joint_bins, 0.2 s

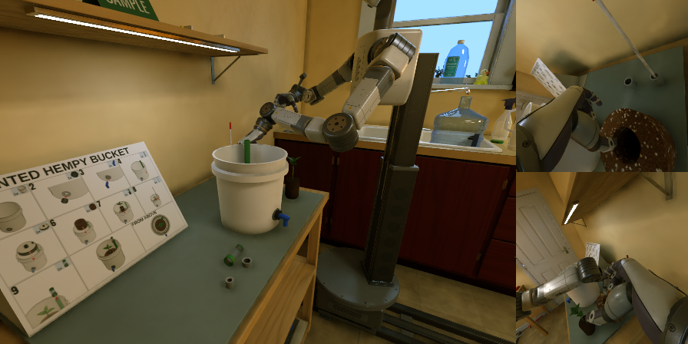R joints 46 45 -69 125 38 -23 85, 426 52 342, -18 87 -46, 94 30 18, 55, tips 15 -1 125, 15 94 125, 6 44 74, -10 40 66, -21 39 59. L joints 34 30 -48 97 7 -90 59, 574 229 138, -7 18 -98, -93 -36 0, 48, tips 15 -3 124, 15 -90 125, 7 -44 74, -10 -41 66, -21 -39 60. Torso joints 865. Base. Camera 419 1206 456, 11 -93 -34, -99 -11 1

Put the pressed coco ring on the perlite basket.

128 128 128 128 128 128 128 146 128 128 128 128 128 128 128 128 128 128 128 128 128 128 128 128 127 128 126 127 129 128 127 128 128 128 128 128 128 128 128 128 128 128 128 128 128 128 128 128 128 128
